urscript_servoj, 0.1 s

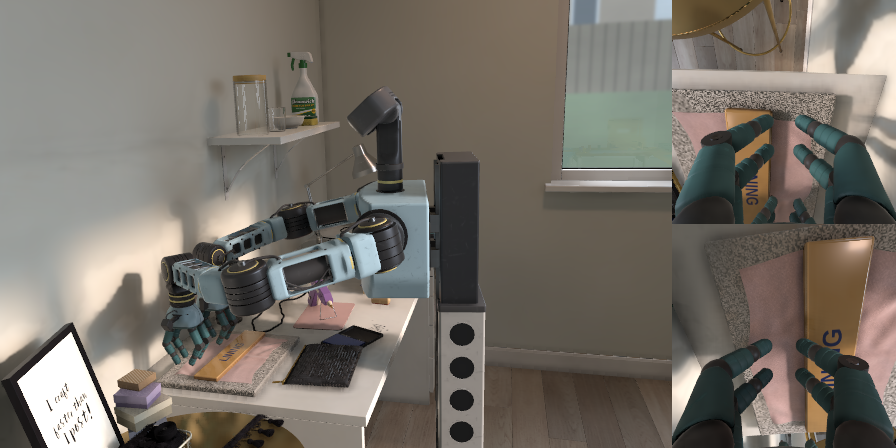R joints 77 10 -88 69 -102 85 74, 522 -11 55, 1 1 -100, -97 25 0, 24, tips 19 -20 131, 19 20 131, -19 20 131, -19 -21 131. L joints 78 29 -86 78 -100 86 41, 542 140 70, -1 0 -100, 99 -14 -1, 21, tips 19 19 131, 19 -19 131, -19 -19 131, -19 19 131. Torso joints 600. Base. Camera 8 1431 693, 12 -97 -23, -99 -12 -4
servoj([1.3494, 0.1815, -1.5374, 1.2064, -1.7772, 1.4773, 1.2861]) # right
rq_move(201) # right
set_thumb([0.019, -0.020, 0.131]) # right
set_index([0.019, 0.020, 0.131]) # right
set_middle([-0.019, 0.020, 0.131]) # right
set_ring([-0.019, -0.021, 0.131]) # right
servoj([1.3609, 0.5144, -1.4970, 1.3583, -1.7448, 1.5076, 0.7069]) # left
rq_move(206) # left
set_thumb([0.019, 0.019, 0.131]) # left
set_index([0.019, -0.019, 0.131]) # left
set_middle([-0.019, -0.019, 0.131]) # left
set_ring([-0.019, 0.019, 0.131]) # left
set_torso([0.600])
set_base([0.000, 0.000, 0.0000])

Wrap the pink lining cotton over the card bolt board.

servoj([1.3376, 0.2686, -1.5422, 1.2283, -1.7800, 1.4646, 1.2501]) # right
rq_move(231) # right
set_thumb([0.019, -0.017, 0.130]) # right
set_index([0.019, 0.014, 0.129]) # right
set_middle([-0.019, 0.014, 0.129]) # right
set_ring([-0.019, -0.015, 0.129]) # right
servoj([1.3401, 0.3351, -1.5113, 1.1666, -1.7706, 1.4676, 0.7080]) # left
rq_move(205) # left
set_base([0.000, 0.000, -0.0001])
